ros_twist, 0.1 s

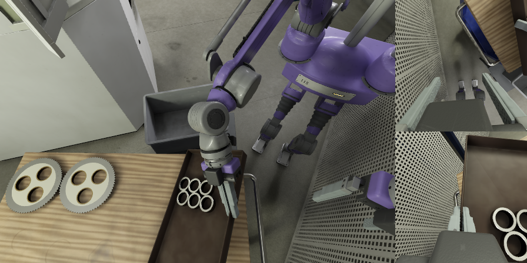R 689 -117 908, 48 58 -66, 22 -81 -55, 4. L 591 51 1012, 0 0 -100, 0 -100 0, 80. Camera 753 -148 1402, -37 -28 -89, -53 85 -5

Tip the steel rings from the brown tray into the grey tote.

right_twist: {linear: {x: 0.022, y: -0.098, z: 0.103}, angular: {x: 0.66, y: 0.16, z: -0.04}}
right_gripper: {position: 0.000}
left_twist: {linear: {x: 0.000, y: 0.000, z: 0.000}, angular: {x: 0.00, y: 0.00, z: 0.00}}
left_gripper: {position: 0.080}
